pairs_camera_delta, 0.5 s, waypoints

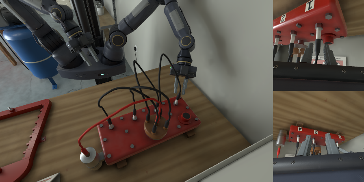R -211 -144 652, 45 80 39, 63 -60 50, 34. L 201 3 632, -15 99 2, 98 15 -14, 25. Base. Camera 628, -1 -65 -76

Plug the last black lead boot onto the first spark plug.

R: position x=-1 y=-1 z=+0 | L: position x=-8 y=-115 z=+3 rotation rx=+8.7 ry=-3.9 rz=-6.9 grip=+9 | base forward=+0 left=+0 turn_left=+0.0
